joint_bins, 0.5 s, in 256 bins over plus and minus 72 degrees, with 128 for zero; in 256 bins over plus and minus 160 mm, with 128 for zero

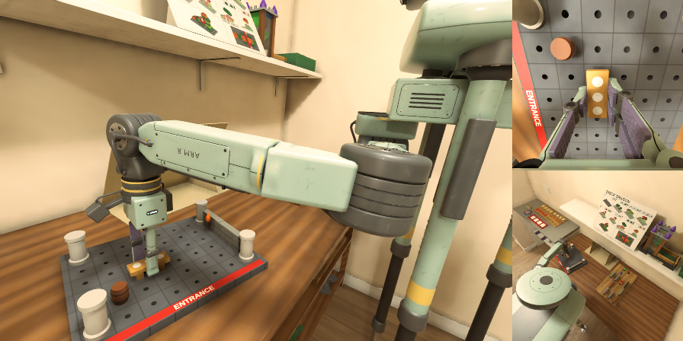R joints -94 94 86 94 86 94 -68, 598 394 45, 0 0 -100, 92 -38 0, 26. Torso joints 618. Base. Camera 254 662 355, 41 -87 -28, -90 -44 6

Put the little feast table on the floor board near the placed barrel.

128 128 128 128 128 128 129 88 128 128 128 128
